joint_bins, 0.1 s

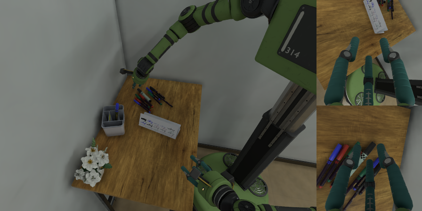R joints 2 64 -35 74 32 -58 -154, 328 -628 96, 3 -52 -86, -10 -85 51, 33. L joints 27 24 -51 79 -81 56 -23, 419 -45 189, -8 -89 -46, -54 -35 77, 42. Torso joints 908. Camera 664 133 799, -37 -57 -73, -84 55 -1

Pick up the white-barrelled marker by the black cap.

128 124 124 120 120 135 126 82 128 128 128 128 128 128 128 105 128
